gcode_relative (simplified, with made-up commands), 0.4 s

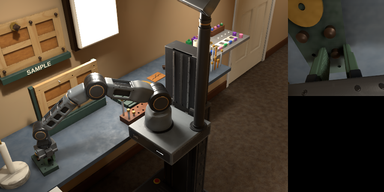R 557 -284 856, 0 0 -100, -99 10 0, 28. Base. Camera 960 883 1964, -56 -61 -56, -71 70 -5

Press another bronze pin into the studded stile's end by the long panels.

G91 G1 X0.0 Y0.0 Z0.0 A0.0 B0.0 C0.0 S0.0
